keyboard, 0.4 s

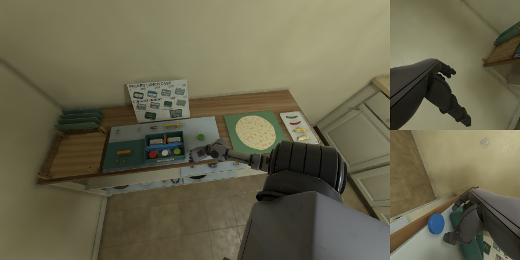R -4 881 320, -30 89 35, -85 -9 -52, 39, tips 15 10 125, 24 83 126, 5 44 74, -11 40 66, -27 38 60. L -310 656 -175, -60 80 -3, 77 56 -32, 96, tips 15 12 123, 26 -105 124, 5 -106 125, -16 -106 122, -40 -102 103. Base. Camera 952, 0 86 51, 100 0 0

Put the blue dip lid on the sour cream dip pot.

R> f15
